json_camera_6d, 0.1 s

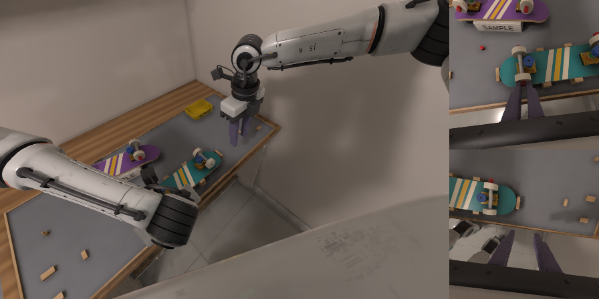R 48 -39 542, 0 62 79, 69 -57 45, 44. L -168 171 471, -36 26 90, 70 -56 45, 12. Base. Camera 1348, 0 -62 -79
{"right": {"position": [0.048, -0.039, 0.542], "rotation": [-0.725, -0.545, 0.421, 0.688, -0.570, 0.449], "gripper": 0.044}, "left": {"position": [-0.168, 0.171, 0.471], "rotation": [-0.620, -0.784, -0.022, 0.696, -0.563, 0.445], "gripper": 0.012}, "base": [0.000, 0.000, 0.000]}

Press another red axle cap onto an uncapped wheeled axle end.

{"right": {"position": [0.048, -0.039, 0.542], "rotation": [-0.725, -0.545, 0.421, 0.688, -0.570, 0.449], "gripper": 0.044}, "left": {"position": [-0.167, 0.171, 0.471], "rotation": [-0.620, -0.784, -0.020, 0.697, -0.562, 0.446], "gripper": 0.000}, "base": [0.000, 0.000, 0.000]}
